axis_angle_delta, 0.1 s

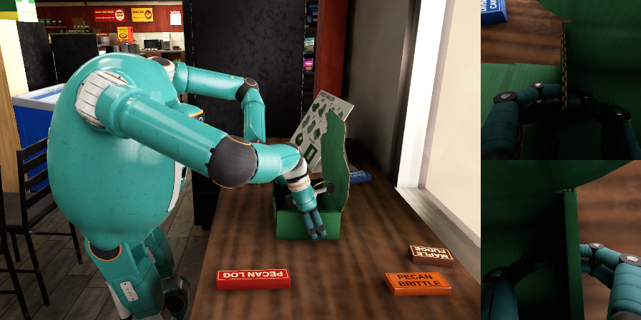R 511 -135 14, 38 0 -93, -3 -100 -1, 21, tips 0 -18 127, 12 20 129, -12 21 129. L 512 102 13, 72 1 -69, 2 -100 0, 0, tips 0 9 128, 12 -7 130, -12 -6 130. Base. Camera 323 -1041 527, -2 95 -32, 100 2 -1

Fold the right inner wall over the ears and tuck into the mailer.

right position: 0.1 0.1 -0.1; rotation: 0.38 0.74 0.55 0.2; gripper: 0.3; thumb: 0.0 0.6 -0.2; index: 0.0 -0.6 -0.2; middle: 0.0 -0.7 -0.2
left position: -0.1 0.2 -1.6; rotation: 0.00 -0.49 -0.87 0.6; thumb: 0.0 -1.1 -0.6; index: 0.0 1.0 -0.5; middle: 0.0 1.1 -0.5
base: 0.0 0.0 0.0
